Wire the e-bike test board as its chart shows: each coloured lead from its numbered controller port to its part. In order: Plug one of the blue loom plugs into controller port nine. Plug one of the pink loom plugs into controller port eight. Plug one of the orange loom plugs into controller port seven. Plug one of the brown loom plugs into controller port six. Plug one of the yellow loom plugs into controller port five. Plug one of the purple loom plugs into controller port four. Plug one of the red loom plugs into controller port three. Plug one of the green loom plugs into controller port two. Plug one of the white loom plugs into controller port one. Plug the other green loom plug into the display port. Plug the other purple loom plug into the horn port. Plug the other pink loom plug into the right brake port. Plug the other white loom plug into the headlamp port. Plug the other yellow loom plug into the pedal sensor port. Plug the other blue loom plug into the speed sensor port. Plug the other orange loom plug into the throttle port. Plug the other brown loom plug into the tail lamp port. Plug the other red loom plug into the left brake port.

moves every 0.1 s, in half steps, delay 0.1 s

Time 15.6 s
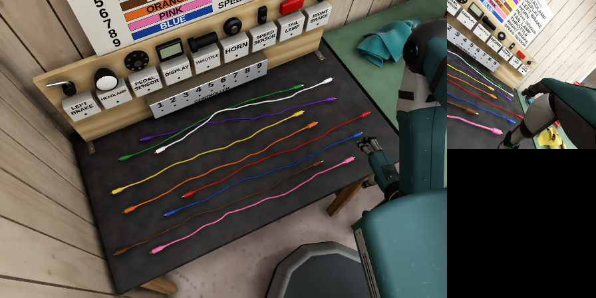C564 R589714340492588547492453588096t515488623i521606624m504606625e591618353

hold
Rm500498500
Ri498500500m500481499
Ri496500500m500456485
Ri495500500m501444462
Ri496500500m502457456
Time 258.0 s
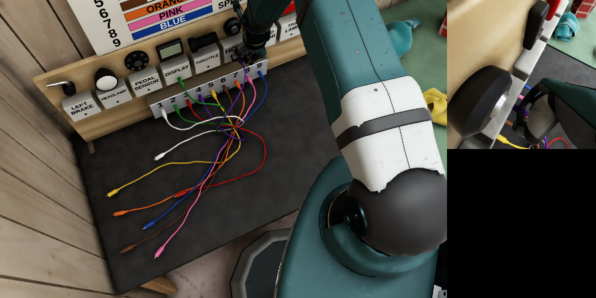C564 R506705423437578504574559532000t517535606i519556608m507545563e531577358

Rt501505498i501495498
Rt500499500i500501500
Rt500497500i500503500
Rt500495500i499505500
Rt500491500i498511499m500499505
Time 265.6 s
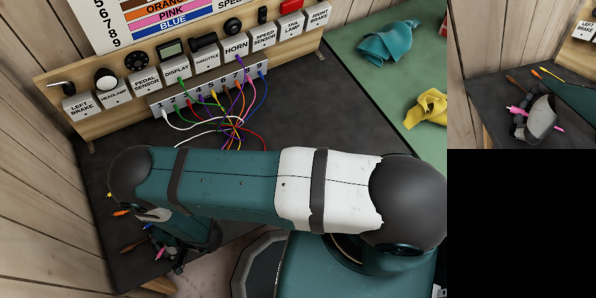C564 R447749290473591468424500565005t517529606i519554608m507543574e468616294

Rt501515494i502489492m500500497
Rt502520491i503485488
Rt501514494i502488492m500500497
R498500502t501512493i502487491m500500497
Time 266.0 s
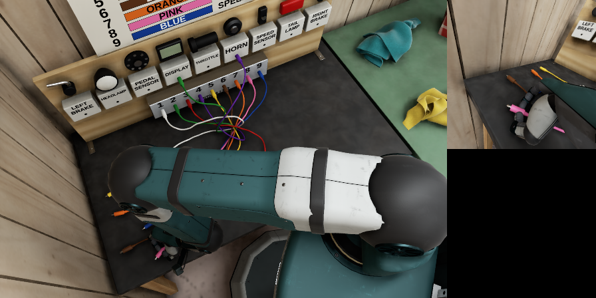C564 R447749290473591468424500565001t518533606i520554607m507544572e468616294

R498496502t501513492i503485489m500500497
R498492502t501515490i503483487m500500497
R500484500t501513491i503484488m500500497
R500476500t500509494i503488491m500500497
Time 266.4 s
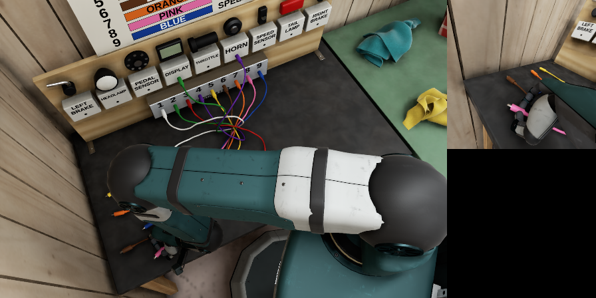C564 R447748290473591468424500565000t518534606i519554608m507544568e468616294

R502468500t500504496i502491494m500500497
R500472500t500503497i502492495m500500497
R500486500
R500496498t499503497m500501498
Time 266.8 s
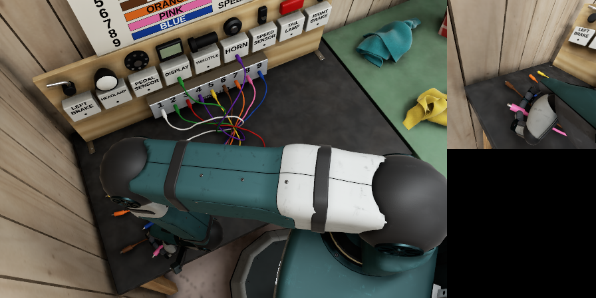C564 R447743290473591468424500565000t519534606i520555608m507544565e467610295

hold
R500500500
R507490511500504500500
R522472526498510498500
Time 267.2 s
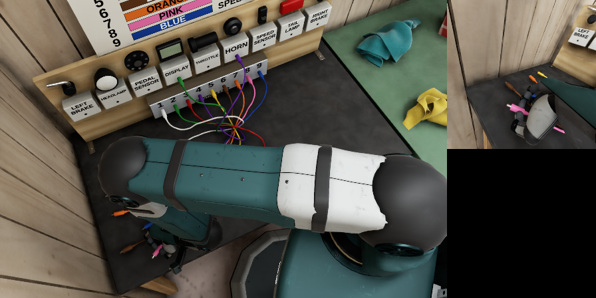C564 R447742290473591468424500565001t518534606i521555608m507545563e467610294

R537452543496518498500
R548438556494524498500
R553430560494526496500t500506496i500489493
R555428563494528496500t500508495i500488492
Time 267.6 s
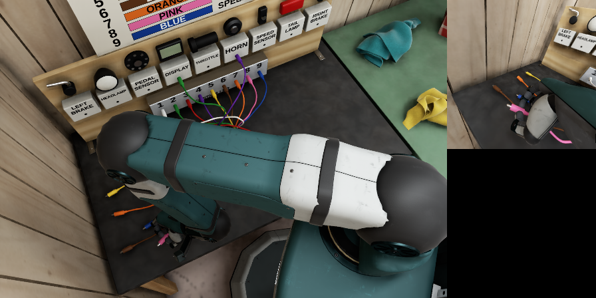C564 R454733298470590469432503573001t518534606i521555608m507545563e468602302

R557430565494528496500t501510493i501486490
R557430567494530496500t501511492i503485489
R559434569494532496500t501513491i503483488
R561440569494534496500t501514491i503482487
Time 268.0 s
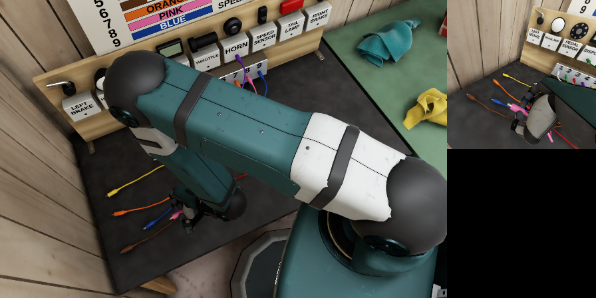C564 R464720309467590471446507584001t518534606i519555608m507545563e475587316

R563448571494536498500
R564458573492536497500
R564468573492538495500
R564478573492538497500
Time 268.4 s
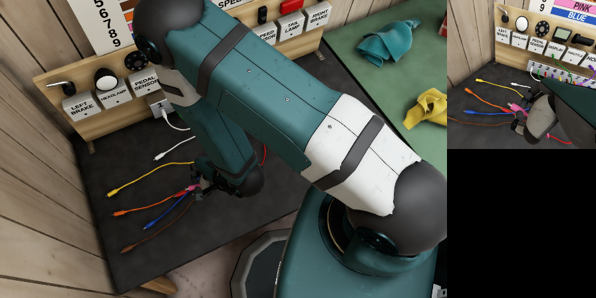C564 R476708323463590476469513594000t519534606i519555608m507545563e486575329

R564486573494536498500
R566490574494536498500
R566494576492536497500
R568494578492538499500
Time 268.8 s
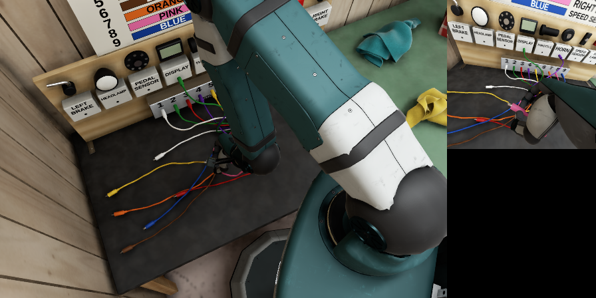C564 R491704340458589482498519598000t519534606i519555608m507545563e501568341

R570494578492538499500
R574494580492536499500
R576494582492536499500
R576494582492536499500
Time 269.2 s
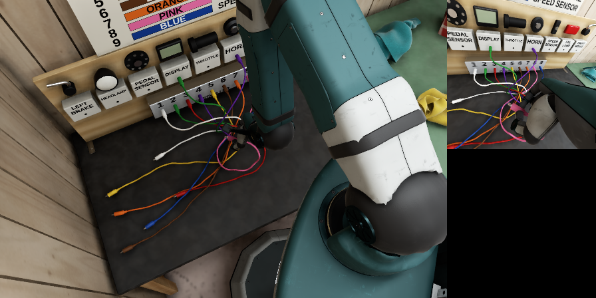C564 R504703356454588489525525594000t519534606i519555608m507545563e517564348

R578494584492534499500
R579492585492534499500
R579492585494532502500
R580494583494530502500
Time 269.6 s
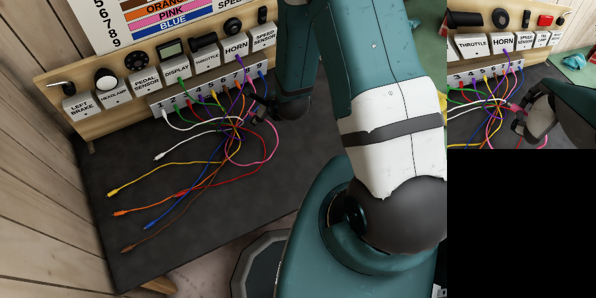C564 R517701371452587494544530585000t519534606i519555608m507545563e533560352

R580494583492528501500
R579494585492528501500
R578496584492526501500
R578498582494526502500
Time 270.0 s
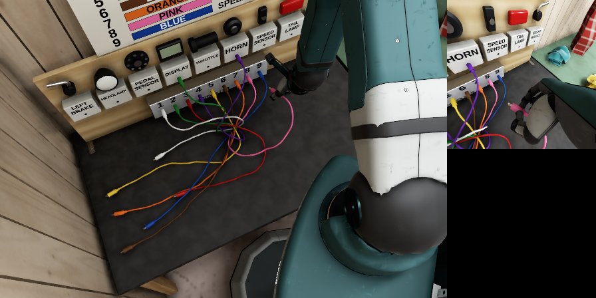C564 R534700390450586501563536569000t519534606i519555608m507545563e546559353

R578500582494524504500
R578504582494522504500
R578504582494522504500
R578504582494520504500
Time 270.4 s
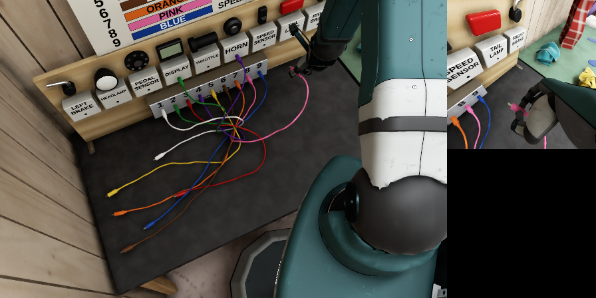C564 R549700408448585505573541555000t519534606i519555608m507545563e555562355

R578504580494520504500
R578506580494518504500
R574506582494518504500
R570506584494516504500
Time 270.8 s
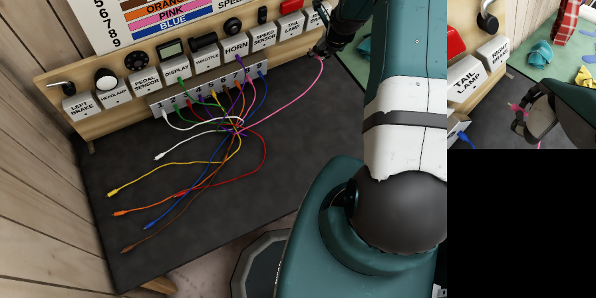C564 R565701425447585508579545542000t519534606i519555608m507545563e563571357

R554506581496514504500
R528510574498510502500
R505512561500504502500
R492512546
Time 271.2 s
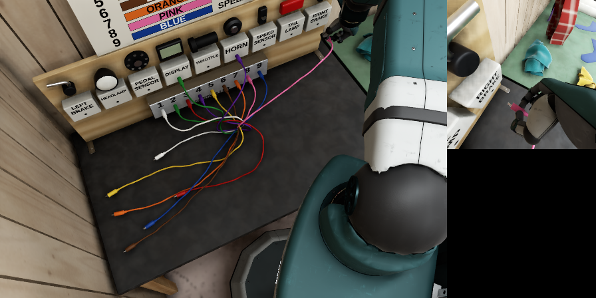C564 R575703442446584510581549532000t519534606i519555608m507545563e568586360

R492506527500500500500
R495502512
hold
R500500500502500500500t499510494i503485490
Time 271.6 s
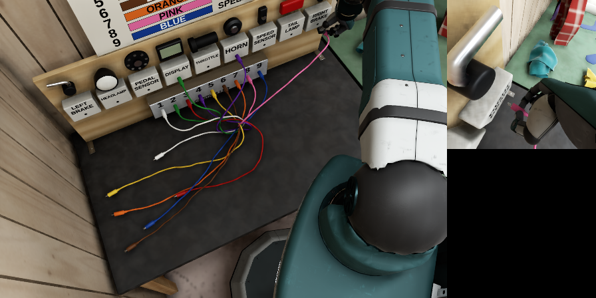C564 R574705448445583509581550531000t519534606i519555608m507545563e566595361

Rt499506496i502489493m500501499
Rt498503497i501491495
hold
hold
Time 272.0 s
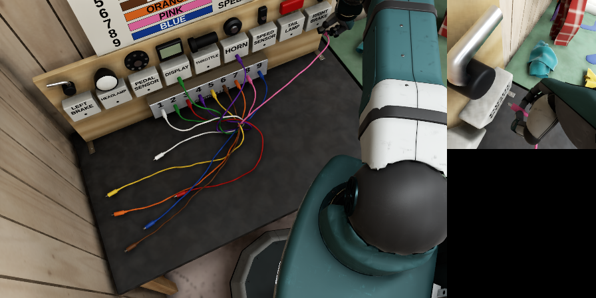C564 R574705448445583510581549531001t518534606i519555608m507545562e566594361

hold
R498498504500498500500
R495496508502492498500
R495496510504488496500
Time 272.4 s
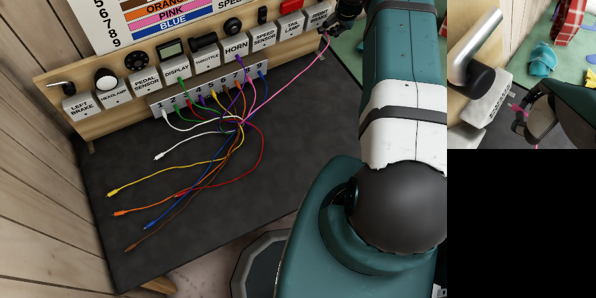C564 R574705449446583510581549532001t518534606i519555608m507546562e566595361

R495498510
R495500510500496498500
R495502508500498500500
R498506504
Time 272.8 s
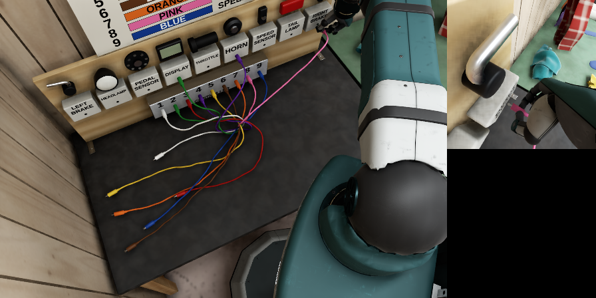C564 R573704451447584508580547537001t518534606i519555608m507546562e566596362

R500508502
R500510502
hold
R500502504
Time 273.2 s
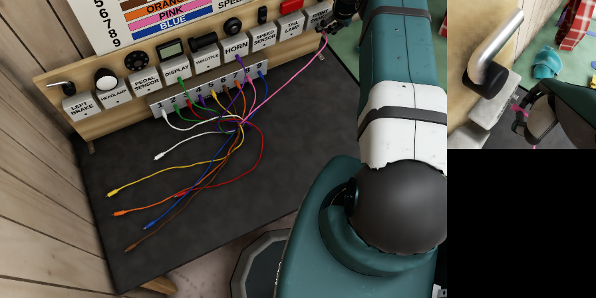C564 R573706451447584508580547537001t517534606i519555608m507546562e566598362

R498496506
R495494508t500505496i502489492m500500501
R496492506t501507495i503487491
Rt501509494i503486490
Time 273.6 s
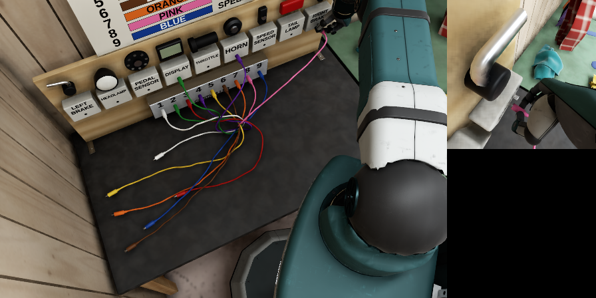C564 R573705452446584508580547537001t517534606i519555608m507546562e565599362

R498496506500500500500t501511493i501484489
Rt502512492i504483487
Rt502513492i504482487
hold
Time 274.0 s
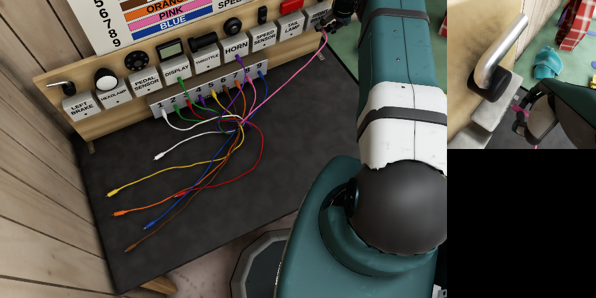C564 R572705452446584508580547537001t517535606i519555608m507546563e565599362

hold
hold
R498498506
R497498508
R495498512
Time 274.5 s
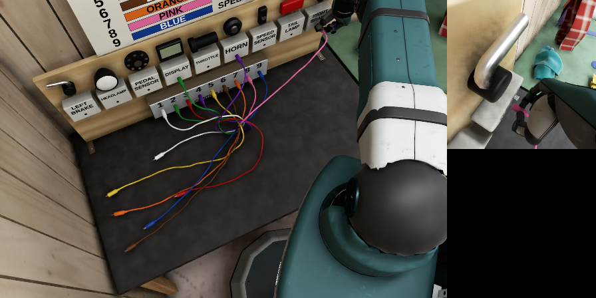C564 R572705452446584508580548537001t517535606i519555608m507546563e565599362

R495496514
R493496517500498500500
R492496519
R493496517
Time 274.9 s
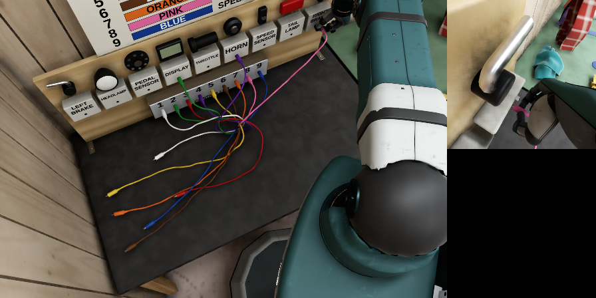C564 R572705453446584507580548537000t515535605i519555608m507546563e565601362

R495498512
Rt504514492i504483488
hold
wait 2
R498498506
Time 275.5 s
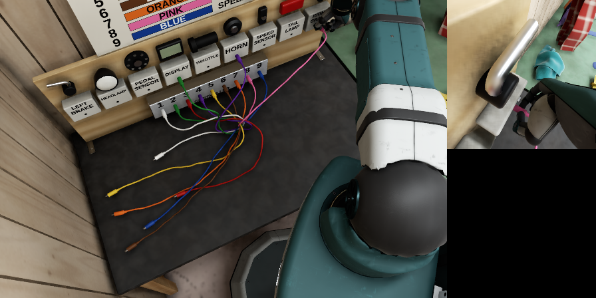C564 R572705454446584507580548537000t515535605i519555608m507546563e565603362

R500498502
hold
Rt503511495i503486491
R498498504t501504498i501495497
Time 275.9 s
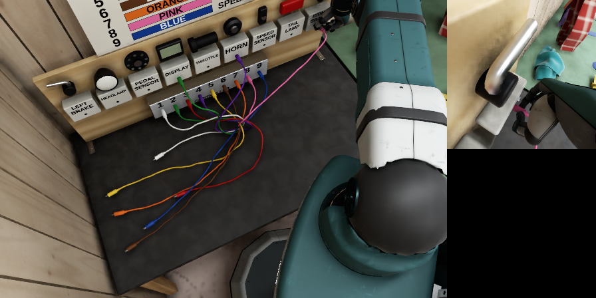C564 R572705454446584508580548537000t516535605i519555608m507546563e565601362

Rt500499500i500501500
Rt500497500i500503500
Rt500494500i500504499
Rt500491501i499511499m500499505
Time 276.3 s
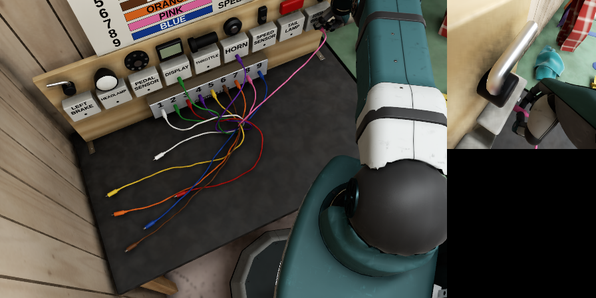C564 R571704454446584508580547538003t516534606i518557608m507546563e565601362

Rt501492502m500499506
Rt501498500i499506500m500500506
R502496498m499500506
R513482491500502500500t501503499m499499505
